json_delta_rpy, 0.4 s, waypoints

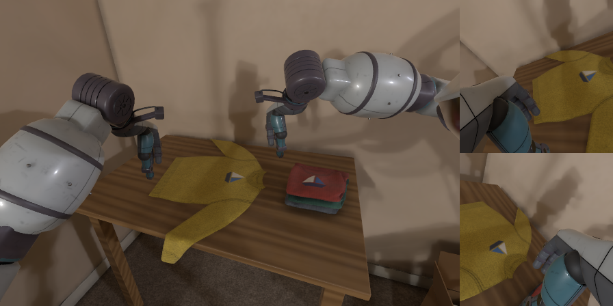R 724 -67 219, -1 0 -100, 98 -21 -1, 56, tips 22 19 153, 30 96 155, 6 95 154. L 755 301 214, -1 0 -100, -98 21 1, 56, tips 22 -20 153, 30 -96 155, 6 -95 154. Base. Camera 139 238 551, 85 -23 -48, -29 -96 -5

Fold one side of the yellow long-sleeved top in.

{"right": {"position": {"x": 49.8, "y": 45.4, "z": -88.8}, "rotation": {"roll": 0.1, "pitch": -0.2, "yaw": -9.1}, "grip": 0.46, "thumb": {"thumb_x": 0.0, "thumb_y": 1.8, "thumb_z": 0.3}, "index": {"index_x": 0.0, "index_y": -0.8, "index_z": 0.0}, "middle": {"middle_x": 0.0, "middle_y": -0.2, "middle_z": -0.1}}, "left": {"position": {"x": 131.6, "y": 4.0, "z": -81.8}, "rotation": {"roll": 0.4, "pitch": -0.5, "yaw": -9.2}, "grip": 0.46, "thumb": {"thumb_x": 0.0, "thumb_y": -0.8, "thumb_z": 0.3}, "index": {"index_x": 0.0, "index_y": 0.8, "index_z": 0.0}, "middle": {"middle_x": -0.5, "middle_y": -0.3, "middle_z": -0.1}}, "base": {"forward": 0.0, "left": 0.1, "turn_left": 0.0}}
